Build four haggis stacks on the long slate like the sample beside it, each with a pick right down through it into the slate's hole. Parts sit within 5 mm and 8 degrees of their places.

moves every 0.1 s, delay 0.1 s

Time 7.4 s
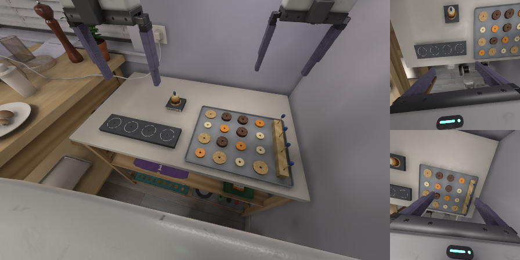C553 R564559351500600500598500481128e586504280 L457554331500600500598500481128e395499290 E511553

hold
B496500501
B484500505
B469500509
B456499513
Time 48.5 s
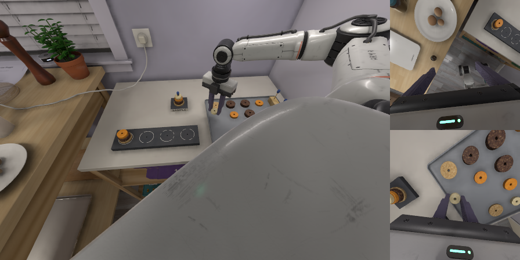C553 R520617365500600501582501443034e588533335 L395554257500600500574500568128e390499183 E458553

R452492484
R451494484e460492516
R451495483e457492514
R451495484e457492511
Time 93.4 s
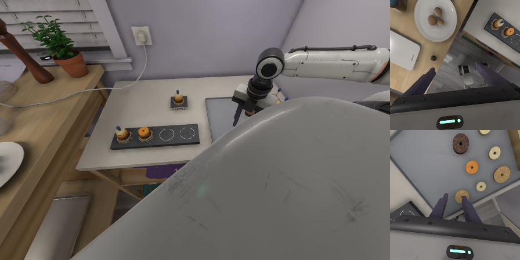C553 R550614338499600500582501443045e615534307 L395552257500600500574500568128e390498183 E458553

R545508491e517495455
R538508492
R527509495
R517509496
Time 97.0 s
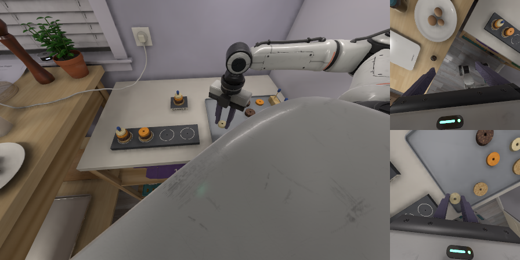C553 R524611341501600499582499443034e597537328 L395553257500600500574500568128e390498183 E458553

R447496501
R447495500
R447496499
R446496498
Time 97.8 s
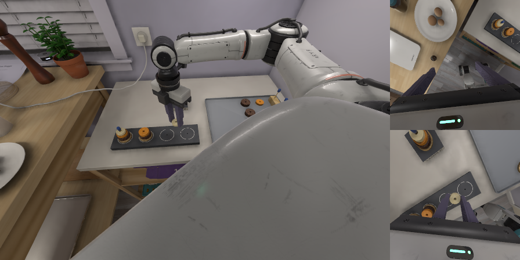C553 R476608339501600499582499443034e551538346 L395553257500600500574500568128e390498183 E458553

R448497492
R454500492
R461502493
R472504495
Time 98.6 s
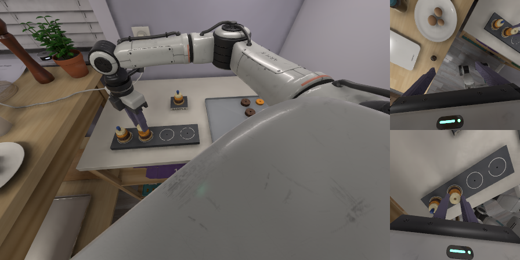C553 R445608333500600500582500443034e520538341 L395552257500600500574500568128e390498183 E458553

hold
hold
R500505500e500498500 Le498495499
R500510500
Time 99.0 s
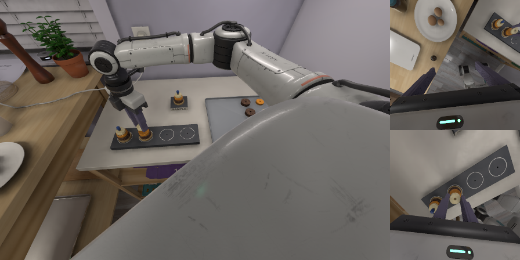C553 R445608334500600500582500443034e520538341 L395552257500600500574500568128e390498183 E458553

R500511500
R500509500
R500505501
R500503500500500500509
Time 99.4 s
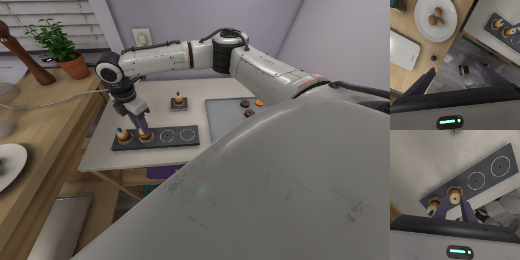C553 R445614333500600500582500443034e520541341 L395554257500600500574500568128e390499183 E458553

hold
R500501500
hold
hold
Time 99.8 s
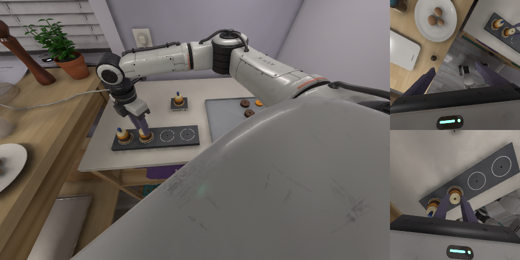C553 R445615334500600500582500443034e520541341 L395554257500600500574500568128e390499183 E458553

hold
hold
hold
R501489500
R504479500
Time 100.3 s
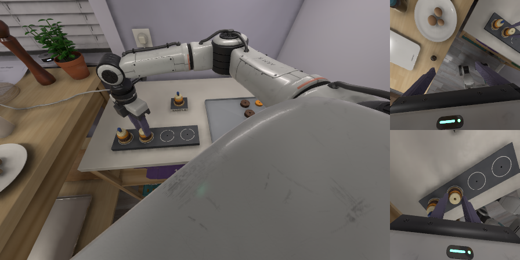C553 R445615334500600500582500443043e520542341 L395554257500600500574500568128e390499183 E458553

R518476501
R535479503500500500482
R547485504
R551492503e549494508
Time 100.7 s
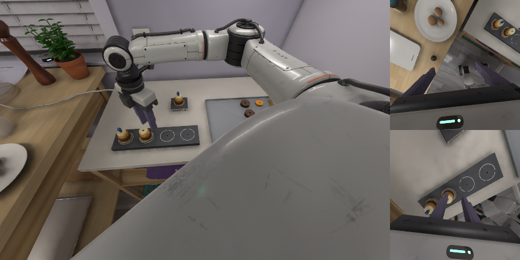C553 R456605335499600501582501443043e528537344 L395554257500600500574500568128e390499183 E458553

R553496503e551495505
R554498503e552498500
R554499502e552500496
R554499502e552499492
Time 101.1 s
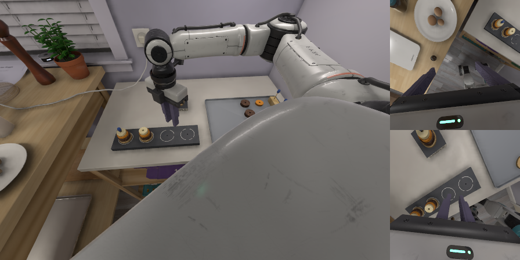C553 R480603336499600501582501443025e552535346 L395554257500600500574500568128e390499183 E458553

R554499502
R554499502
R553500502
R553499502
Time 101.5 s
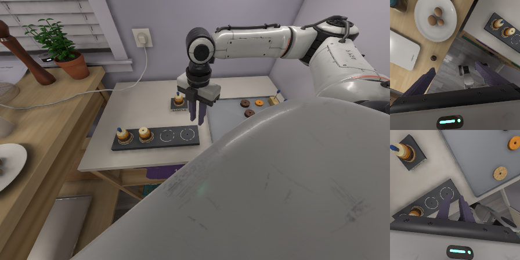C553 R504603337499600500582501443025e576536341 L395554257500600500574500568128e390499183 E458553

R553499501
R553499501
R553499501
R553499500
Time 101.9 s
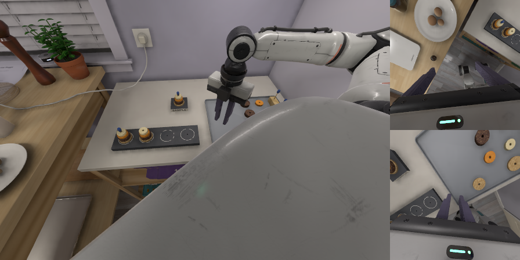C553 R527602338499600500582501443025e599535326 L395554257500600500574500568128e390499183 E458553

R553499500e536501454
R554499501e531502452
R554498500e526501450
R553498499e520502450
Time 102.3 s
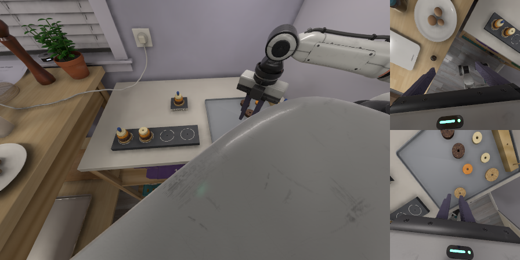C553 R551601338499600500582501443025e616535305 L395554257500600500574500568128e390499183 E458553

R553499499e515502453
R554499500e511500456
R553499500e507499461
R553499499e504500465
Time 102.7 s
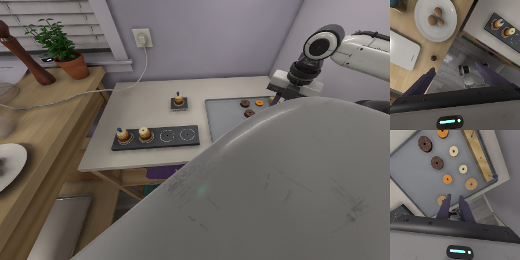C553 R575601338499600500582501443025e624536283 L395554257500600500574500568128e390499183 E458553

R553500498e502500468
R552501498e501500472
R547502499e500500479
R540504499e499502487
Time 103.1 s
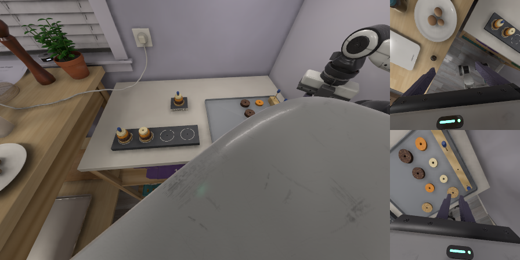C553 R598601337499600500582501443025e625536268 L395554257500600500574500568128e390499183 E458553

R529506499
R517507499
R508504500
hold
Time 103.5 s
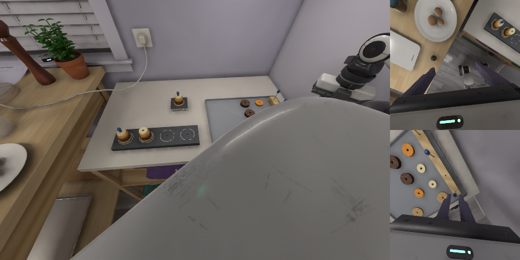C553 R609604337499600500582501443025e625537264 L395554257500600500574500568128e390499183 E458553

R500500500
hold
hold
hold
R500506500
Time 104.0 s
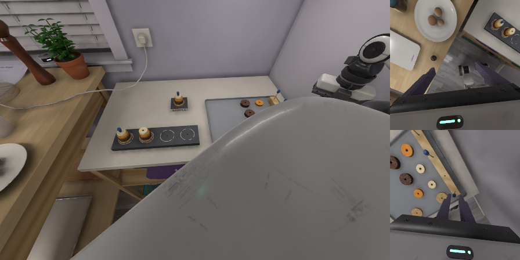C553 R609604337500600500582500443025e625537263 L395554257500600500574500568128e390499183 E458553

R500513499
R500515499
R500513499
R500510500
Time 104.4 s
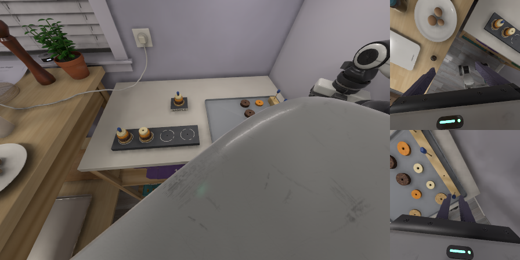C553 R609608337500600500582500443025e625538263 L395554257500600500574500568128e390499183 E458553

R500507500
hold
hold
R500500500500500500482
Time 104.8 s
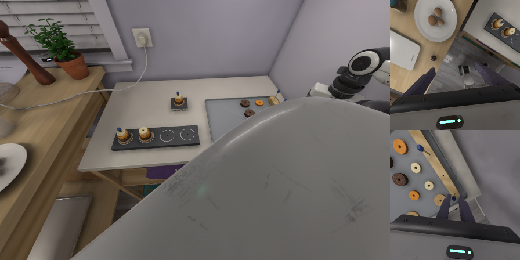C553 R609611337500600500582500443025e625538263 L395554257500600500574500568128e390499183 E458553

hold
hold
hold
hold
hold
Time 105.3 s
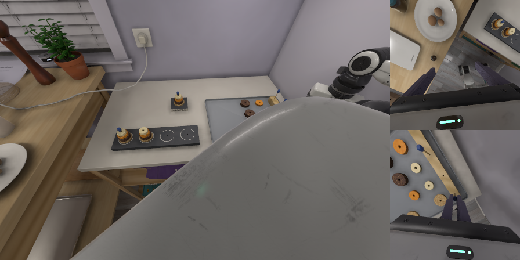C553 R609611337500600500582500443012e625538263 L395554257500600500574500568128e390499183 E458553

hold
R500500500500500500504
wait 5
R500489500
R499478500e500497500
R493469500e500496502 Le500500499
R484465501e501493507
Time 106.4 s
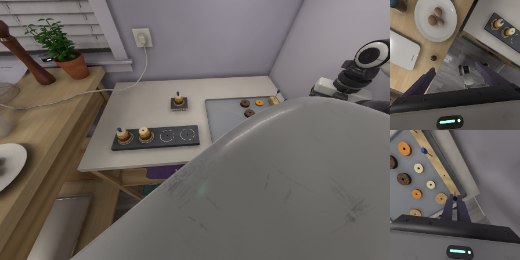C553 R609605337500600500582500443012e625537263 L395554257500600500574500568128e390499183 E458553

R469472502e502494514
R455484503
R448492503
R447496502
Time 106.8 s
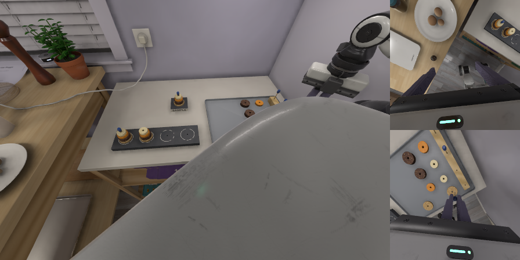C553 R593594338501600500582500443012e625535268 L395554257500600500574500568128e390499183 E458553

R447498501e497499533
R447498501e495501537
R447498501e492501541
R447498500e487501546
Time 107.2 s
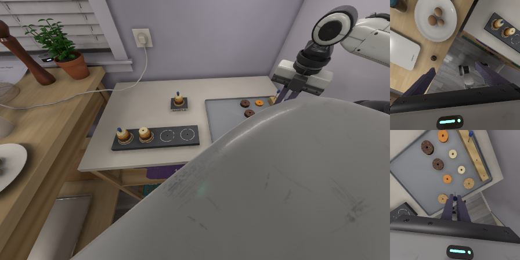C553 R570593338501600500582500443012e623534284 L395554257500600500574500568128e390499183 E458553

R447499500
R447499499
R447499498
R447498498
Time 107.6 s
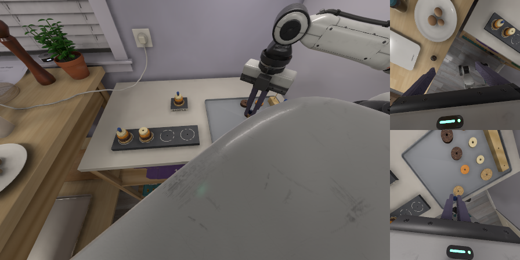C553 R546593337501600500582500443012e616534305 L395554257500600500574500568128e390499183 E458553

R447498498
R447498497
R447498497
R447499496
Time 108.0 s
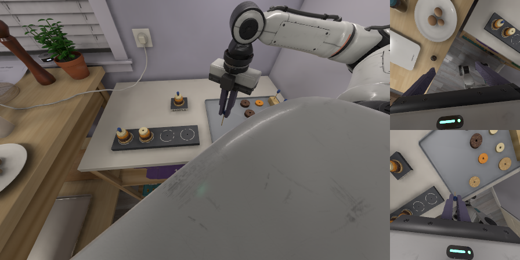C553 R522592336500600500582500443012e599535327 L395554257500600500574500568128e390499183 E458553

R447499496e449500531
R447498495e449498526
R447498494e447500521
R448499494e447501517
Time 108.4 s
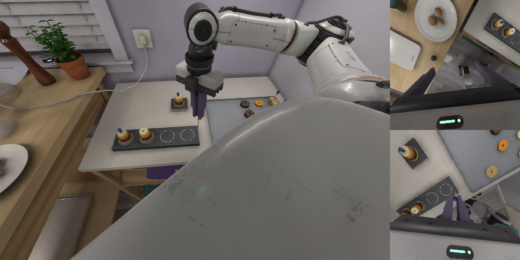C553 R499592334501600500582499443012e575536341 L395555257500600500574500568128e390499183 E458553

R448498494e447499511
R448498493e447498507
R448499492e448496501
R448499492e449496498
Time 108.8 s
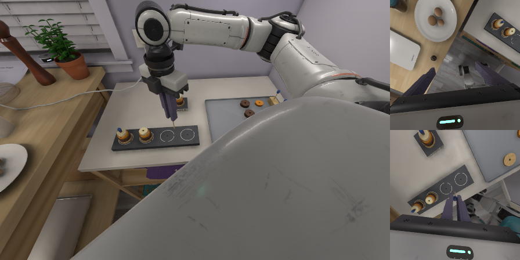C553 R475591330501600500582499443012e550535346 L395554257500600500574500568128e390499183 E458553

R453499493
R461499494
R472500495
R481502497
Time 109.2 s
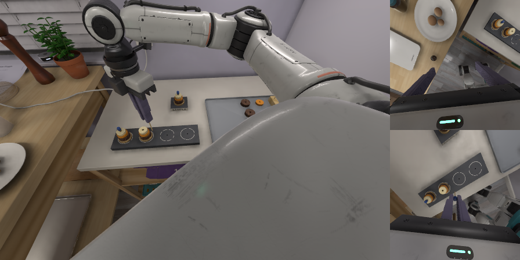C553 R456589327501600500582499443012e530533344 L395553257500600500574500568128e390499183 E458553

R491502499
hold
hold
hold
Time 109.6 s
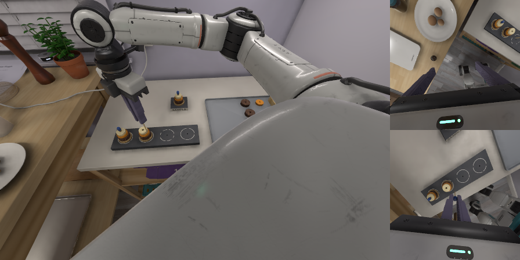C553 R453590327500600500582500443012e525533343 L395553257500600500574500568128e390499183 E458553

hold
R493500506
R486500513
R483503515500500499500
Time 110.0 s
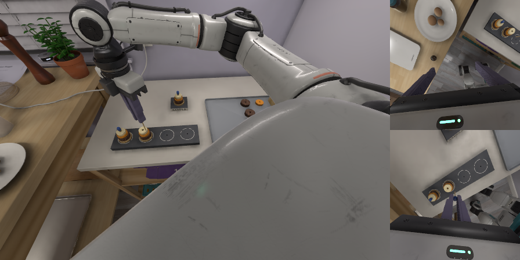C553 R450590329500600500582500443012e524533343 L395553257500600500574500568128e390499183 E458553

R484507514
R490509509
R497509503
R500509501
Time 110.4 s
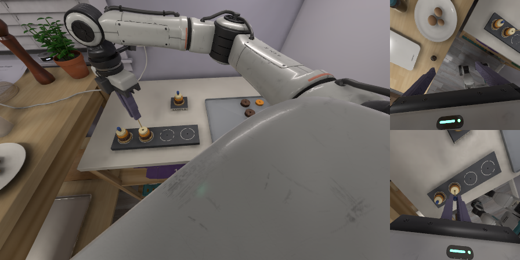C553 R445593333501600500582499443012e519534341 L395553257500600500574500568128e390499183 E458553

R500510500
R500512500
R500514500
R500517500
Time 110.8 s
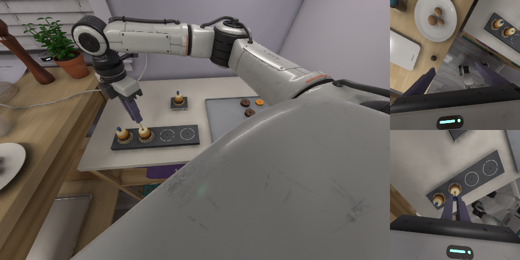C553 R445598333501600500582499443012e519536341 L395553257500600500574500568128e390499183 E458553

R500519500
R500518500
R500516500e501503500
R500512500e501501500
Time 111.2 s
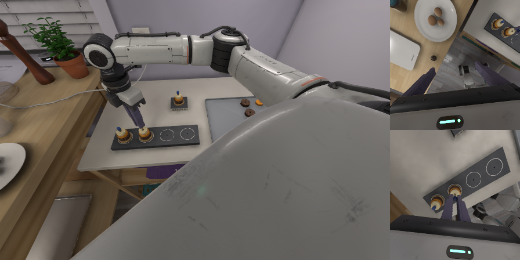C553 R445606333501600500582499443012e519541341 L395553257500600500574500568128e390499183 E458553

R500508500e501503500
R500508500
R500508500
R500510500
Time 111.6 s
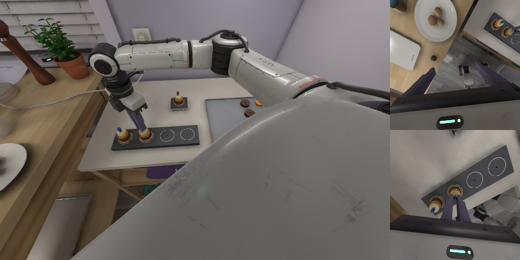C553 R445610333501600500582499443012e519542341 L395554257500600500574500568128e390499183 E458553

R500509500
R500506500
hold
hold
R500501500
R500500500500500500513
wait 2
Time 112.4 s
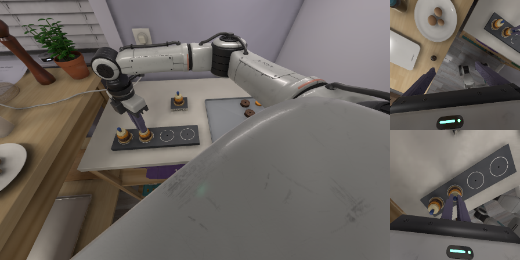C553 R445612333501600500582500443012e519543341 L395554257500600500574500568128e390499183 E458553

hold
hold
R500499500
hold
